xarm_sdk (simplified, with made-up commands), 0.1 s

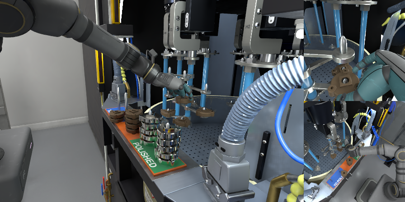R 640 -32 995, 63 26 -73, 38 -93 0, 35, tips 13 7 104, 13 70 105, 6 38 52. Base. Camera 283 -549 1163, 41 86 -29, 90 -43 1
arm.set_servo_cartesian([639.6, -32.0, 994.7, 179.8, -42.9, 22.5])
arm.set_gripper_position(366)
arm.move_thumb(12.9, 7.1, 104.4)
arm.move_index(13.2, 70.4, 105.4)
arm.move_middle(5.6, 38.2, 52.3)
base.move(0.0, 0.0, 0.0)

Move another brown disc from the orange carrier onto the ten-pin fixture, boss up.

arm.set_servo_cartesian([593.1, -39.5, 1008.4, 179.7, -42.9, 21.5])
arm.set_gripper_position(409)
arm.move_thumb(12.9, 3.1, 104.4)
arm.move_index(13.2, 74.5, 105.4)
arm.move_middle(5.6, 37.2, 54.3)
